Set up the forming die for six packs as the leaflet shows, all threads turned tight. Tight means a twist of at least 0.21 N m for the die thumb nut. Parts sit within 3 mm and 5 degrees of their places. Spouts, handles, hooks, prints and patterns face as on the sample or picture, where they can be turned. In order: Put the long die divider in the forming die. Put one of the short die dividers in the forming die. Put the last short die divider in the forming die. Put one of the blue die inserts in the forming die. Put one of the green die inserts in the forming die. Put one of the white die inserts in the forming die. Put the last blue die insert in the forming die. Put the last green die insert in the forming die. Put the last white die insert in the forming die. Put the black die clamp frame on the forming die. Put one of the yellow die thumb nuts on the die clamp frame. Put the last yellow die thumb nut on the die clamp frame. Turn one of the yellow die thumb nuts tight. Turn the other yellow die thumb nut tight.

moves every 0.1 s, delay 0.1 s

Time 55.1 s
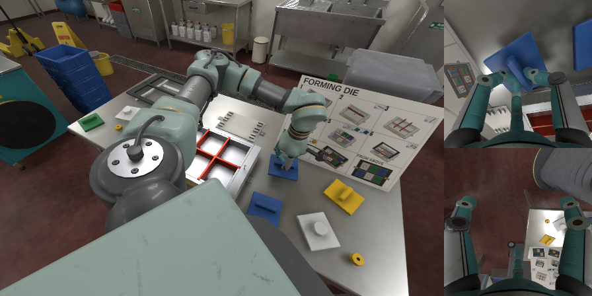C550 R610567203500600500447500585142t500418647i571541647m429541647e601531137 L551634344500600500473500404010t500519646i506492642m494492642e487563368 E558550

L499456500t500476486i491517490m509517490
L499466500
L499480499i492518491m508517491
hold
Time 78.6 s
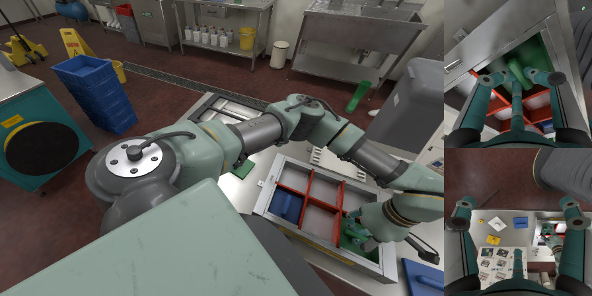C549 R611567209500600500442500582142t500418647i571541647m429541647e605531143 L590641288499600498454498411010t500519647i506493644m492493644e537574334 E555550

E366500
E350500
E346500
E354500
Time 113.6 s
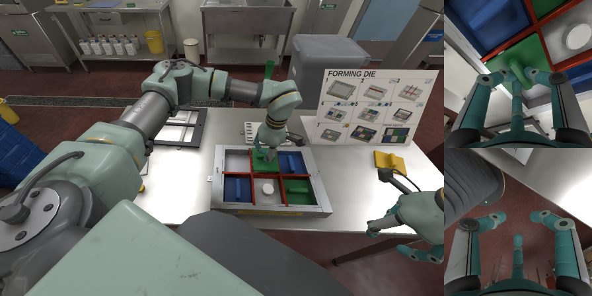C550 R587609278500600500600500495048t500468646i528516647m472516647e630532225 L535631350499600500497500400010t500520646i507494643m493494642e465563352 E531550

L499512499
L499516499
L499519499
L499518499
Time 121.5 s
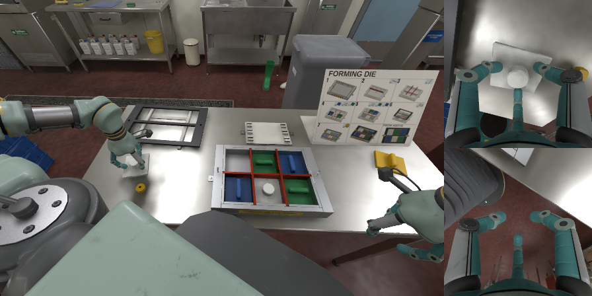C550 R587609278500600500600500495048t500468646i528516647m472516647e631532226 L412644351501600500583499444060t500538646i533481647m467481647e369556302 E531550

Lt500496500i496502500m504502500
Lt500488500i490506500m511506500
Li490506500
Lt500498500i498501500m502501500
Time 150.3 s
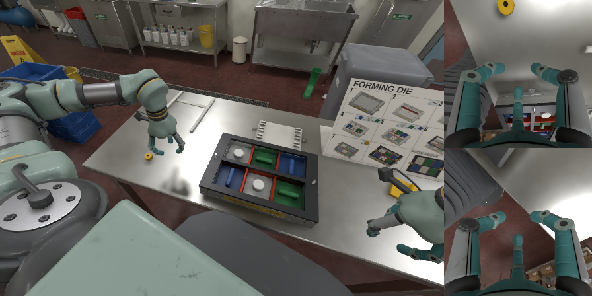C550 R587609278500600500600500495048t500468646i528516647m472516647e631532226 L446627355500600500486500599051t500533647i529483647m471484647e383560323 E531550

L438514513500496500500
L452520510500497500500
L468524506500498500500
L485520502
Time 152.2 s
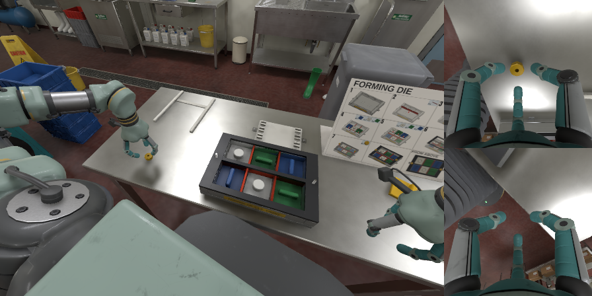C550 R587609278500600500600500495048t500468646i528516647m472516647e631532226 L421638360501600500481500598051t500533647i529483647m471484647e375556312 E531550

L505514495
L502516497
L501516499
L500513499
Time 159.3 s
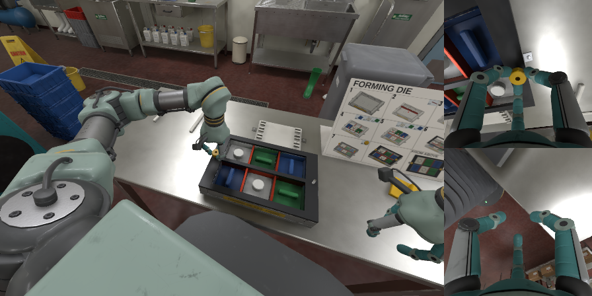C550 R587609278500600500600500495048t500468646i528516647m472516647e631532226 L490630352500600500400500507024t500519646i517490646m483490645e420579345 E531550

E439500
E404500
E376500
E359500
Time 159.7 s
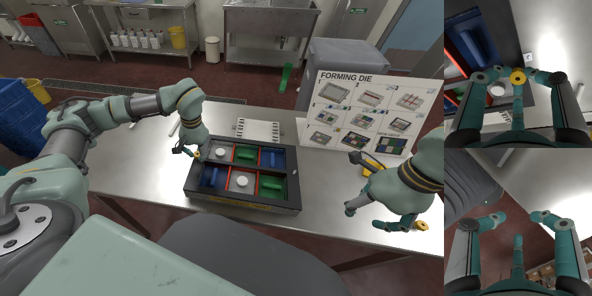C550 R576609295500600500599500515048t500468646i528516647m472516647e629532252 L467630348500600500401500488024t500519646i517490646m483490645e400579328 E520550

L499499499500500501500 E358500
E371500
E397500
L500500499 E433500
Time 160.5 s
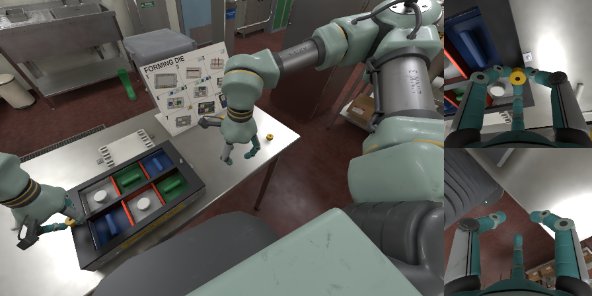C550 R506609333500600500558500581048t500468646i528516647m472516647e573532341 L391630291500600499440500420024t500519646i517490646m483490645e359578229 E474550

hold
hold
R509504510t500499500i501501500m499500500 L500499499t500492496i489507494m508504496
R519509523 Lt500497499i495503498m504502499
R530516537 L500498499t500501500i501500500m499500500
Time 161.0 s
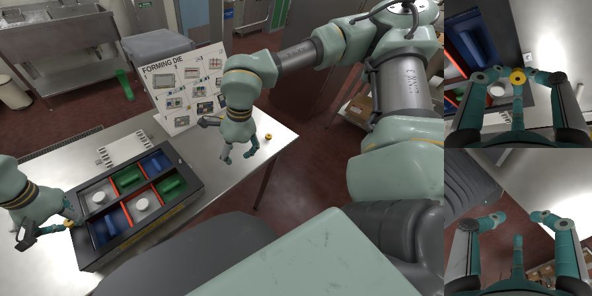C550 R507610335500600500558500582049t500468646i528516647m472516647e574532342 L391630291500600499441500420024t500519646i517490646m483489645e359578229 E473550

R536519545500501500500 L501496499t500502500i501500500m498500500
R540521549 L501489499500500501500t500503500i502499500m497499500
R541521550 L500480499500501501500t500504500i503498500m497498500
R541521550 L499471498500504500500t500507500i506497500m495497500
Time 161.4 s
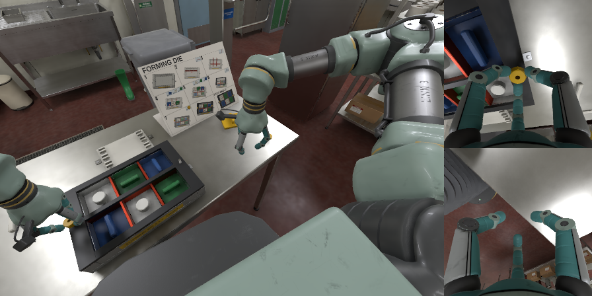C550 R519616350500600499558501581050t500467646i529517647m471516647e584537338 L391628291499600499441499420029t500522646i519488646m480489646e359578229 E473550

R541522550 L496465496500509500500
R541522550 L493462494500516500500
R541521550501501500500 L491462492500521500500m498499501
R540521550 L491468492500521500500
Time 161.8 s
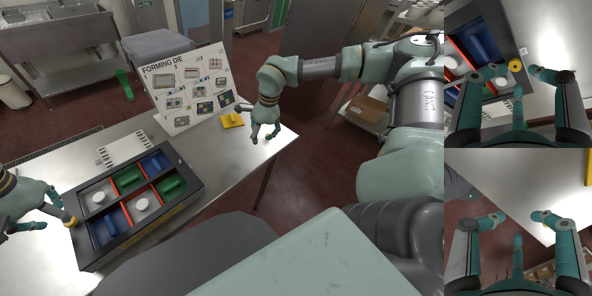C550 R533625368500600499558501581050t500467646i529517647m471516647e591543335 L389617290499600500431499428041t500528646i525486647m476486646e357571229 E473550

R539521548 L493475493500517500500
R531522539 L496485496500510500500
R522522527
R511517514
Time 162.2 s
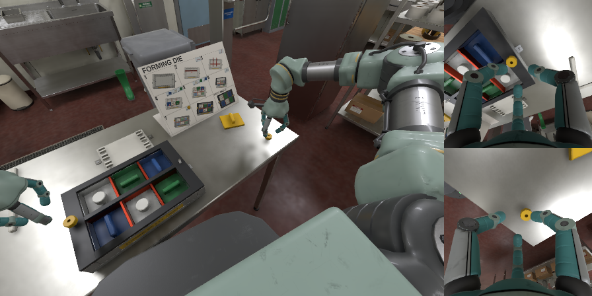C550 R545633384500600499559501581050t500467646i529517647m471516647e591547336 L387609288499600500419499442042t500528646i525486647m475485647e356564226 E473550

R505511505
R500505500
hold
R499500498
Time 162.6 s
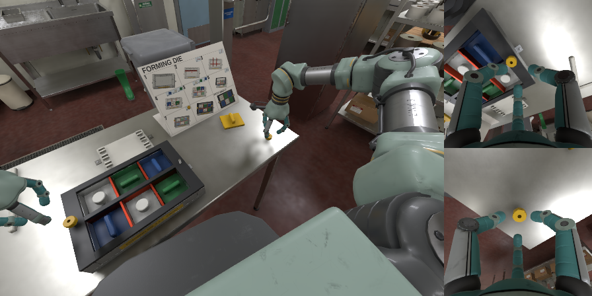C550 R548637387500600500559500581050t500467646i529517647m471516647e590550337 L387609288499600500419499442042t500528646i525486647m475485647e356563226 E473550

hold
hold
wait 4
R501507500
R501516502
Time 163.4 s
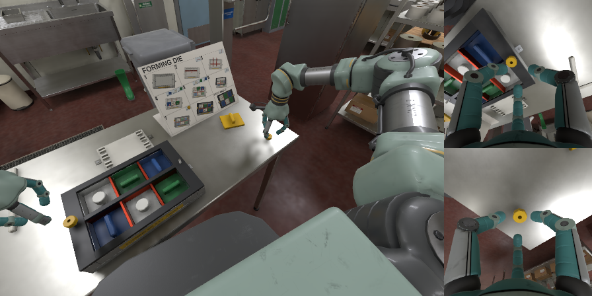C550 R547637387500600500559500581050t500467646i529517647m471516647e590550337 L387609288499600500419499442042t500528646i525486647m475485647e356563226 E473550

R501523501
R501522501
R501514499
hold
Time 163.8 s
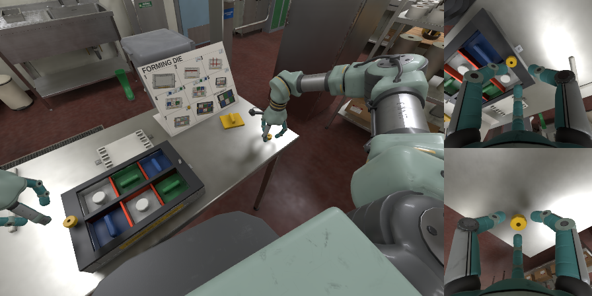C550 R548645388500600500559500581050t500467646i529517647m471516647e588554338 L387609288499600500419499442042t500528646i525486647m475485647e356563226 E473550

hold
hold
hold
Rt500504500i496498500m504498500
Rt500512500i490494500m511494500
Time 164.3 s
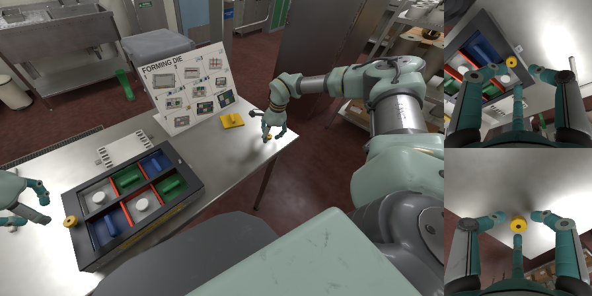C550 R548646388500600500559500581050t500467646i529517647m471516647e588555338 L387609288499600500419499442042t500528646i525486647m475485647e356563226 E473550

Ri490494500m511494500
Rt500502500i496498499m504498499
Rt500510496i487492494m513493494
Rt500502500i497498499m504498499
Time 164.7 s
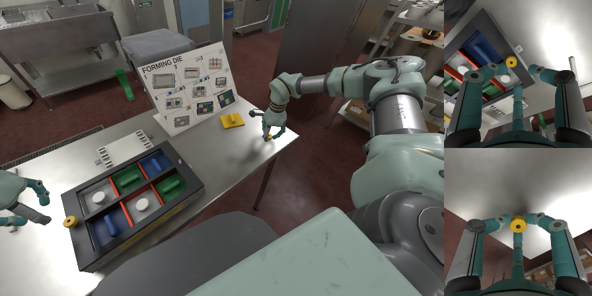C550 R548646388500600500559500581029t500477646i520512647m481511647e588555338 L387609288499600500419499442042t500528646i525486647m475485647e356563226 E473550

Rt500511497i488493495m513493495
Rt500517492i478488488m522488488
R500498499t500521489i474485483m525486483
R500493499t500517491i477487486m522488486
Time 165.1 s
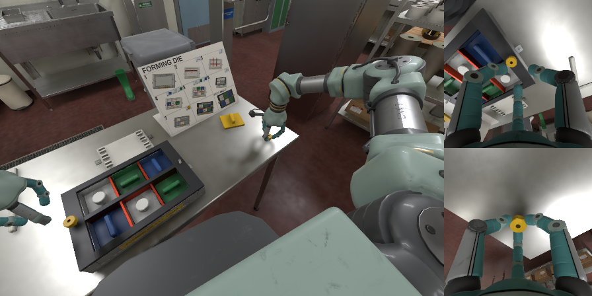C550 R548646388500600500559500581023t500480646i517510645m484509646e588555338 L387609288499600500419499442042t500528646i525486647m475485647e356563226 E473550

R500487499t500514493i480488489m519490489
R500480498t500513494i482489490m518491490
R500475498i483490490m517491490
R500471498t500512494i483490491m516492491
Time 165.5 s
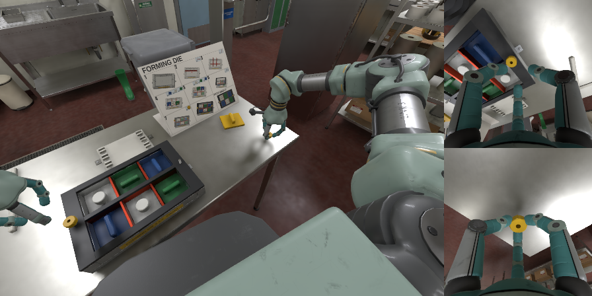C550 R548643388500600500559500581022t500481645i517510645m484509645e588553338 L387609288499600500419499442042t500528646i525486647m475485647e356563226 E473550

R500472499i483491491
R500480499t500511495m516492492
hold
Rm516493492
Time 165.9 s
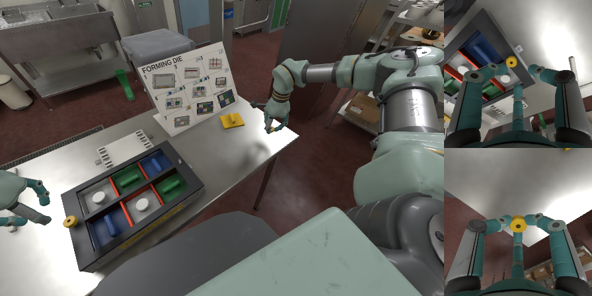C550 R548634388500600500559500581022t500480646i517510646m484509645e590549336 L387609288499600500419499442042t500528646i525486647m475485647e356563226 E473550

hold
hold
R488496493500495500500
R474494486500490500500
R458492479500483500500
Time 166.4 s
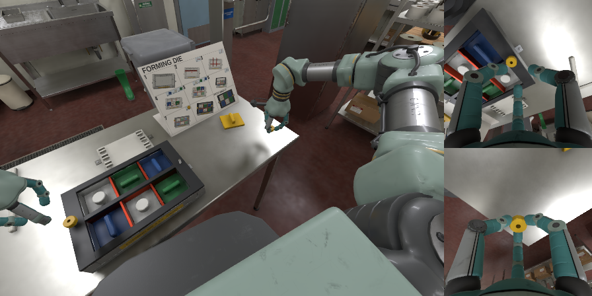C550 R547634387500600500558500581023t500480646i517510646m484509646e590549336 L387609288499600500419499442042t500528646i525486647m475485647e356563226 E473550

R449492474500479499500
R444491472500477500500
R442491471500476500500
R443491471500476500500
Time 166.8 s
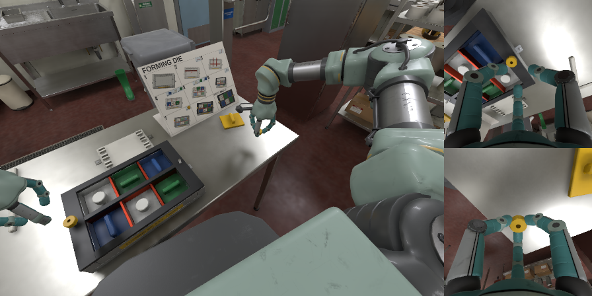C550 R531631380500600500538500592023t500480646i517510646m484509646e584547340 L387609288499600500419499442042t500528646i525486647m475485647e356563226 E473550

R443491471500476500500
R443491471500476500500
R443491472500476501500
R443491471500476501500
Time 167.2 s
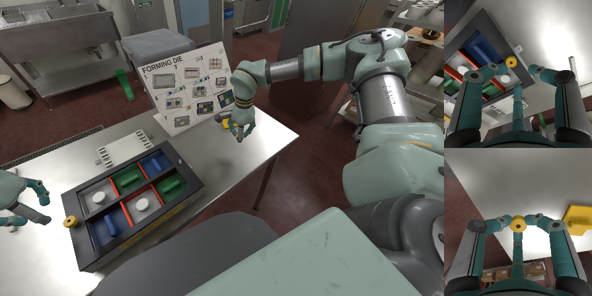C550 R511629370501600500510500599023t500480646i517510646m484509646e572544344 L387609288499600500419499442042t500528646i525486647m475485647e356563226 E473550

R443491471500476501500
R443491471500476500500
R443491471499476500500
R443491472499476500500
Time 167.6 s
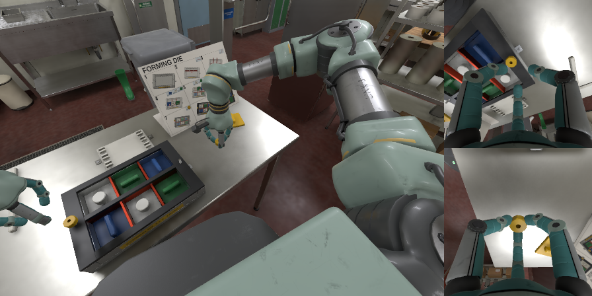C550 R491626361500600501481499598023t500480646i517510645m484509646e556542348 L387609288499600500419499442042t500528646i525486647m475485647e356563226 E473550

R443491472500476500500
R444491472500476501500
R446492472500477501500
R457499478500482501500m516494492
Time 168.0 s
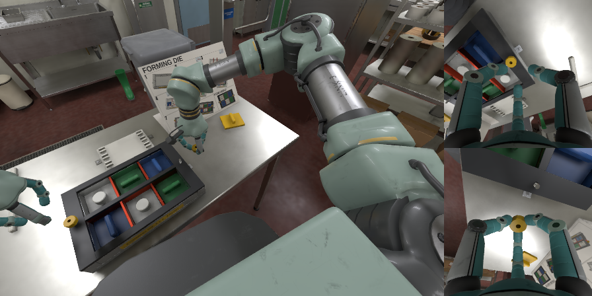C550 R471623351501600500453500589023t500480646i517510645m484509646e537540348 L387609288499600500419499442042t500528646i525486647m475485647e357563226 E473550

R470506484500487500500
R486509492
R495508497
R501505499500499501500
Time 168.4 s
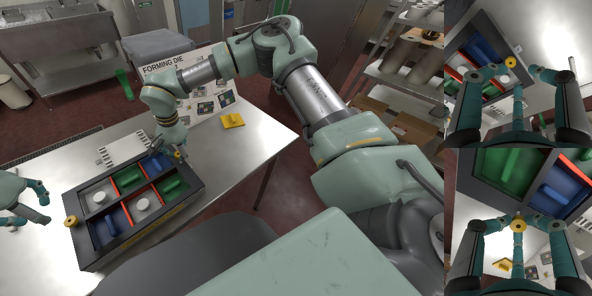C550 R459624345501600500438500579023t500480646i517510646m484509646e525541347 L387609288499600500419499442042t500528646i525486647m475485647e357563227 E473550

hold
R502500499
hold
hold
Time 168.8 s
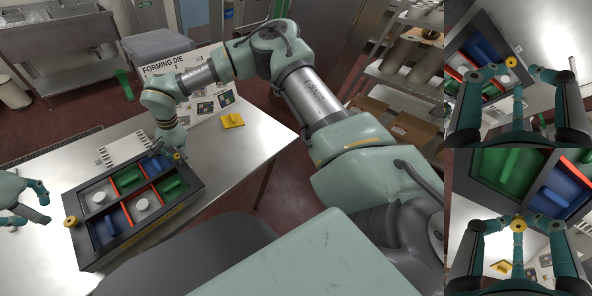C550 R458626345500600500437500578023t500480646i517510646m484509646e524542347 L387609288499600500419499442042t500528646i525486647m475485647e357563226 E473550

hold
R502499500
R503499500
hold
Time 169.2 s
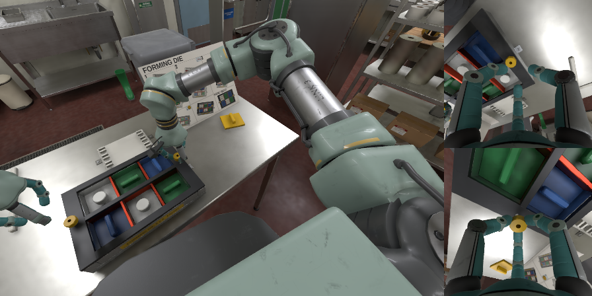C550 R458626345500600500438500578023t500480646i517510646m484509646e524542347 L387609288499600500419499442042t500528646i525486647m475485647e357563226 E473550

R503499500
hold
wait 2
R503498499
hold
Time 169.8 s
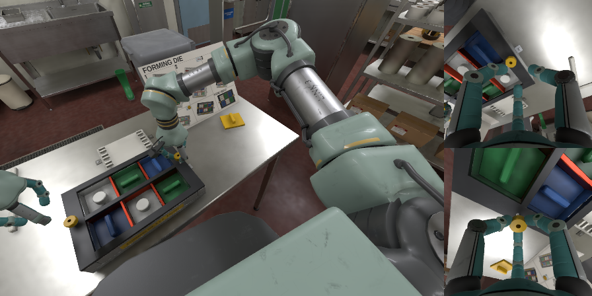C550 R459626345500600500438500578023t500480646i517510646m484509646e525542347 L387609288499600500419499442042t500528646i525486647m475485647e357563226 E473550

R503501499
R502504499
R502508499
R502509499
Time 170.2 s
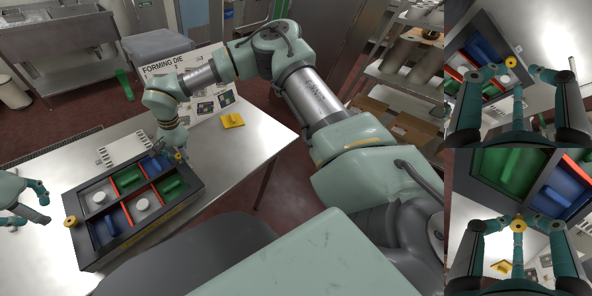C550 R459627345500600500438500578023t500480646i517510646m484509646e525542347 L387609288499600500419499442042t500528646i525486647m475485647e357563226 E473550

R502508499
R501505499
Rt501510496i484492492
R502500499
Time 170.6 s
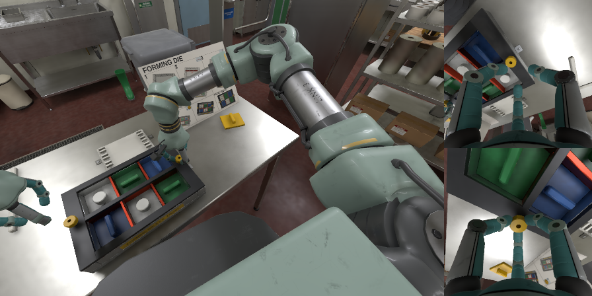C550 R459630345500600500438500578023t500481645i517510646m484510646e525544347 L387609288499600500419499442042t500528646i525486647m475485647e357563226 E473550

hold
hold
L503505501500493500500t500502500i501499500m499500500
L505511502500485500500
Rt501509496m516494492 L508518504500476499500
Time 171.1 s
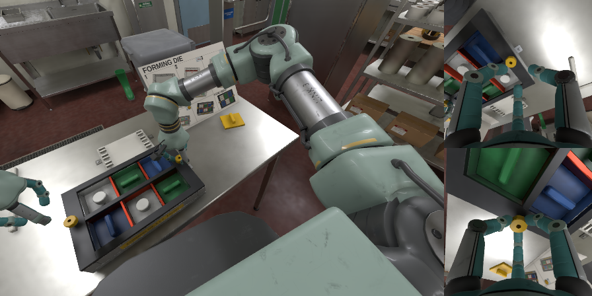C550 R459630345500600500438500578023t500481646i517511646m484510646e525544348 L387609288499600500419499441042t500529646i525485647m475485647e357564227 E473550

Rt501509496 L509522504500471499500
Rt501509496 L510527505500469499500
Rt501509496 L509530505500470500500
L507532503501479500500
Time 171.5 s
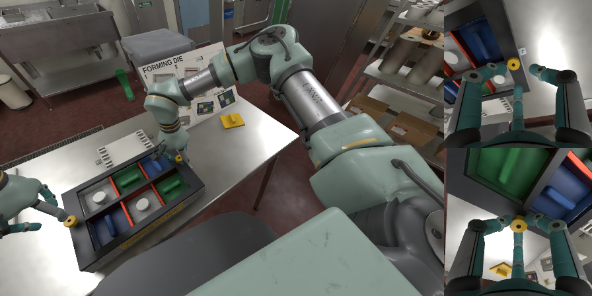C550 R459630345500600500438500578023t500481645i517511646m484510646e525544347 L390617289501600499442500419044t500530646i526485647m474485647e358571228 E473550

L505531501501489500500
L502523500
L501514499500499501500
L501506499
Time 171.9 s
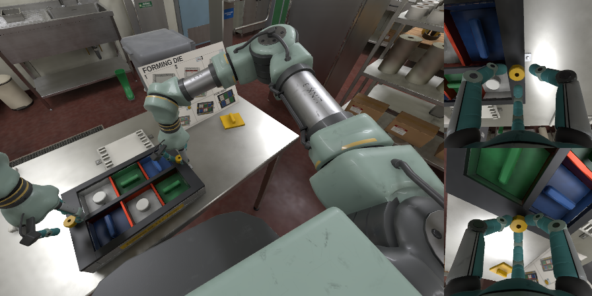C550 R459630345500600500438500578023t500481645i517511646m484510646e525544347 L391628290501600500458500409044t500530646i526485647m474485647e360579228 E473550

L502503499
hold
hold
hold
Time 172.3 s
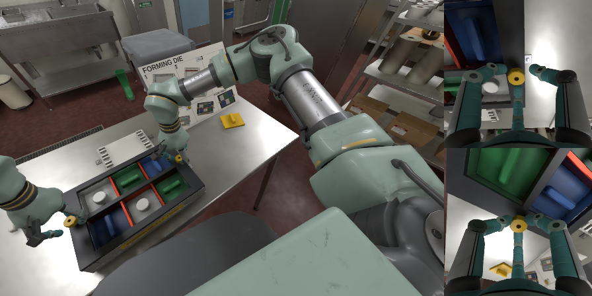C550 R459630345500600500438500578023t500481645i517511646m484510646e525544347 L391630290500600500459500409044t500530646i526485647m474485647e360580228 E473550

hold
hold
L502498500
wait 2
Rt501511495i480490489m518493490 L502498501t500493500i493504500m508504500
Rt501511495i479490488m519493489 Lt500489500i491506500m509505500
Rt501511495 Lt500498500i497502499m504502499
R502500499500503500500t501511495i480490489 L502499500500503500500t500491497i487508494m513508494
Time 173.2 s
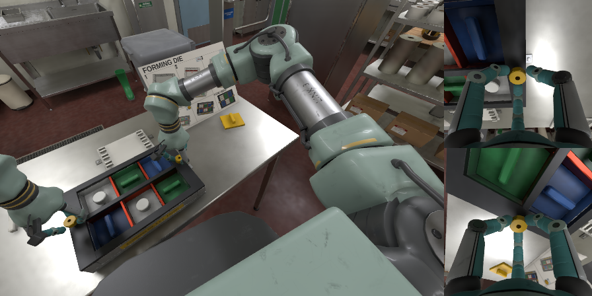C550 R459630345500600500438500578022t500481645i517511645m484510645e525544347 L391630291500600500459500409030t500523646i520488647m480489647e360580229 E473550

R502500499500516500500t501511495 L502499500500515500500t500499500i498501499m503501499
R502500499500531500500t501512495i479489488m520492489 L502499500500531500500t500490497i488507495m512507495
R502500499500547500500t501512495 L501498499500547500500t500483493i479512489m520510489
R501500499500558500500t501512495 L501498499500558500500t500481491i477514486m523511486
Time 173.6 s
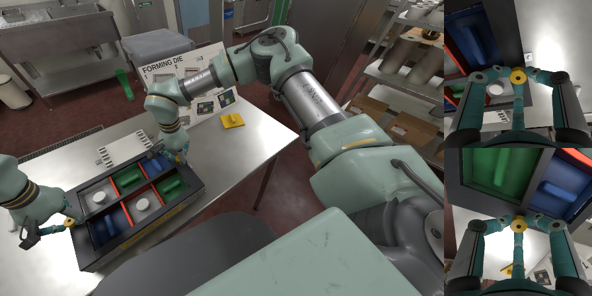C550 R459630345500600500456500590022t500481645i517510645m485510645e525545348 L392630291500600500440500420024t500521646i517489645m483492645e360579229 E473550

R501500499500564500500 L501498499500563500500t500486493i482512490m518508490
R501500499500566500500 L501498499500565500500t500488494i484512491m517507491
R502500500501566500500 L501498499500565500500t500489495i485511492m517506492
R502500500501566500500 L501498499500565500500i485512491
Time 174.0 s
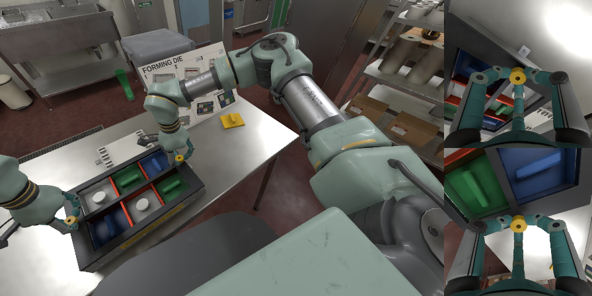C550 R459630345500600500528500596022t500481646i518510645m485510645e526548348 L391630291500600500402500482023t500520645i517489645m484492645e359574229 E473550

R502500500500567500500t501512495i479491489m519492490 L501498499500565500500t500488494i483513490m519507490
R502500500500567500500 L501498499500566500500t500486493i481514488m521508488
R502500501500567500500t501511495m518492490 L500499499500566500500m522508488
R502500501500566499500 L500498499501566500500
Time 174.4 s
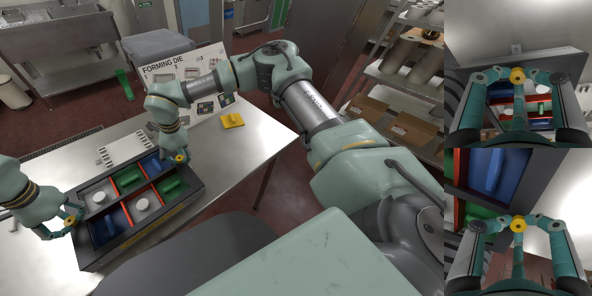C550 R459630345500600500588500548022t500481646i517510645m485510645e527551349 L392630291501600500418501557023t500519645i517489645m484492645e358569230 E473550

R502500501500566499500 L500498500501565500500
R502500500500566499500t501511495i479490488 L500498500501565501500
R503500500501567500500 L500498500500565501500
R503500500501567500500 L500498500500565501500
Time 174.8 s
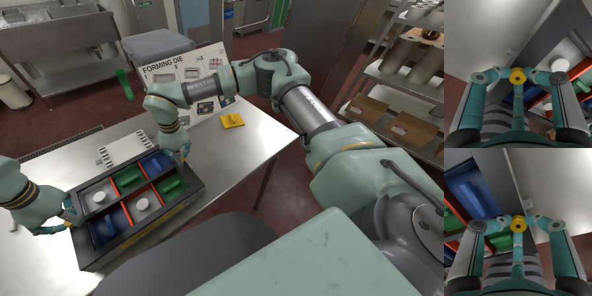C550 R459630345500600500596500472022t500480646i517510645m484509645e527555349 L392630291501600500482500598023t500519645i516489645m484492645e357564230 E473550

R503500500500567500500t501512495i478490488 L499498500500565500500i482515489m522507489
R503500500500566500500 L499498500501566500500
R503500500500566500500t501513494i478490487m519493490 L499498501501566500500
R503500500500567499500 L500498501501566500500
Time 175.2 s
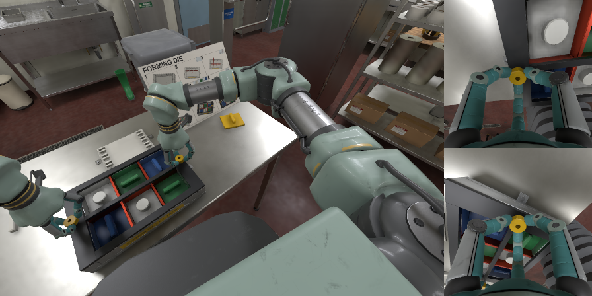C550 R458630345500600500548501412022t500480646i517510645m484509645e528560349 L392630290501600499557500582023t500520645i517489645m484492645e357560231 E473550

R503500500499567499500t501512495 L500498501501565500500
R503500500499567500500 L500498502501565500500m522506489
R504500500500566500500t501512494i480490488e501523497 L500498502501565501500e503485505
R504500499500565500500e501522497 L501498502501565501500
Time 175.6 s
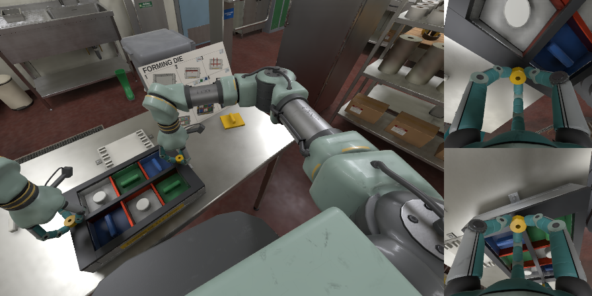C550 R459630345500600500472500404022t500480646i516510645m484509645e529565349 L392630290501600500598499518023t500520645i517490645m484492645e357556231 E473550

R503500499500560500500 L501498502501560500500
R503500499500552500500t501512495i478488487m521492489 L501498502500551500500
R503500499500534500500t501513494i477488486m522492488 L501498502500533500500
Rt501513495 L502498501
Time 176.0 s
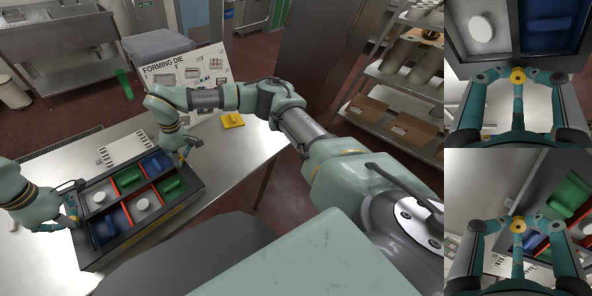C550 R459630345500600501418500443022t500481645i516511645m483509645e530572348 L392630290501600500588499452023t500520646i517490645m485492645e358551232 E473550

Rt501513494i479488487 Lm521505489
Rt501513495
Rt501512494i480488488
Rt501509496i484491492m517494492 Lt500489495i485510492m515505492
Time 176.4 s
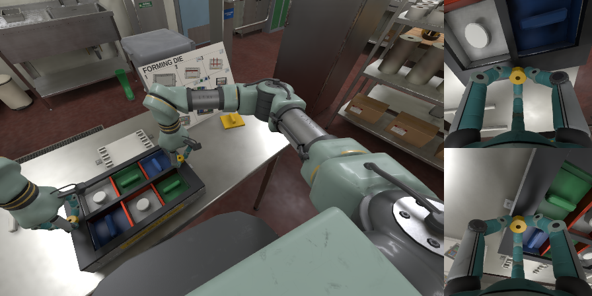C550 R459630345500600501413500450022t500481645i516511645m483509645e530573347 L392630290501600499583499445023t500520646i517490646m485491645e358550233 E473550

Rt500503499i494497498m506498498 Lt500496499i495504498m506501498
Rt500499500i501500500m499500500 Lt500501500i501500500m499500500
Rt500498500i502501500m498501500 L502499501t500502500i502499500m498499500
Rt500497500i502501500m498501500 Lt500503500i503499500m498498500
Rt500497500i503501500m498502500 Lt500503500i503498500m498498500
Ri502501500
Li501499500
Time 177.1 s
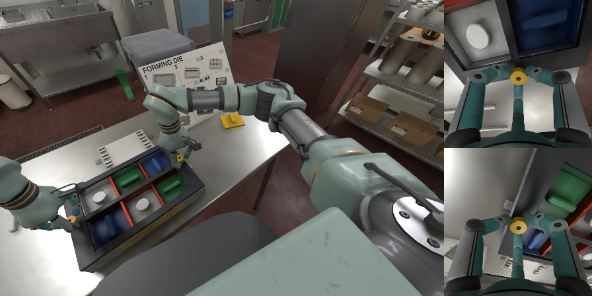C550 R459631345500600500413500450029t500477646i519512646m480511646e530573347 L392630291500600500584499445030t500524646i520489646m481490646e358551233 E473550

R501499499t500499500 Lt500500499
hold
R501499499500498500500t500498500i501500500m498501500 L501498499500498500500
R501499499500485500500i502500500 L501498500500485500500t500501500i501500500m498498500
R501499500500469500500t500498501i502500501 L501499500500470500500t500501501i501499500m497498500
R501498500500451500500i502501501 L502499499500453500500t500502501
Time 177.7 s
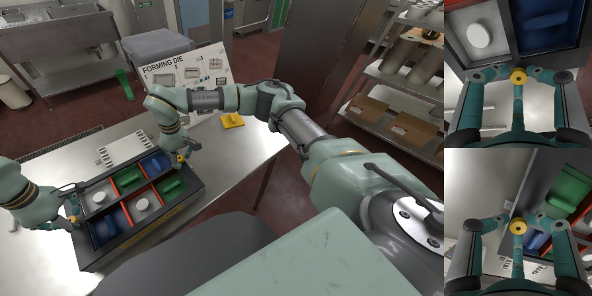C550 R459631345500600500415500447034t500475646i521513646m478513646e529573347 L391630291501600500586499449033t500525645i522488646m480489646e358551232 E473550

R502498500500441500500 L502499499500443500500i501499501m498499501
R502498499500435500500t500499500i501500500m499500500 L502498499500438500500
R502498499500433500500 L501498499500436501500
R501499500500433500500 L501498499500436501500
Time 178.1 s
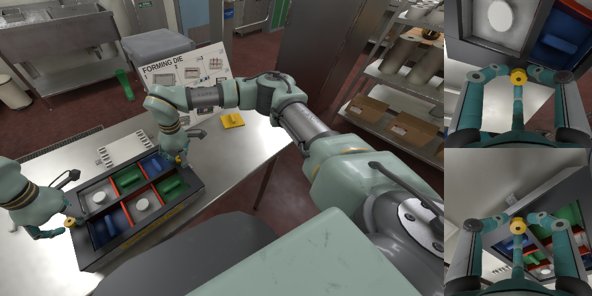C550 R459631345500600500464500407037t500473647i523514647m477513646e529567348 L392630291501600500600499508037t500527646i523487647m477487647e357554231 E473550

R501499500500433500500 L502499499500436500500
R501499500499433500500 L502499500500436500500
R501498499499433500500 L501499500500435500500
R501498499500433500500 L501499500500435500500
